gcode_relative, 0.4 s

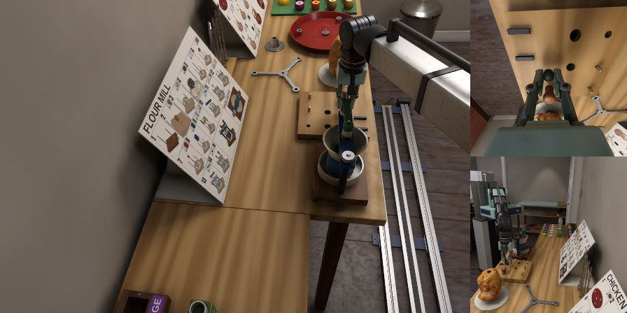R 694 -421 64, 0 0 -100, 85 52 0, 19. Camera 377 333 779, 48 -44 -76, -76 -64 -11

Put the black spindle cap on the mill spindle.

G91 G1 X-11.2 Y23.0 Z85.6 A0.0 B0.0 C0.0 S10.7
